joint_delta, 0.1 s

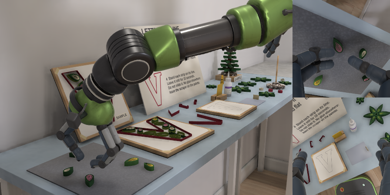R joints 13 -26 118 59 -63 66, 446 -188 205, 63 5 -78, -22 -95 -24, 126, tips 0 -75 146, 12 74 147, -12 74 147. L joints 57 2 76 -145 41 -50, 374 578 43, 10 5 -99, 90 43 11, 22, tips 0 20 130, 12 -19 131, -12 -19 131. Torso joints 799. Base. Camera -153 919 330, 70 -67 -24, -69 -72 -1

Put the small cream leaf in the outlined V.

L496512483481506515501t500500500i500499500m500500500 B500500500
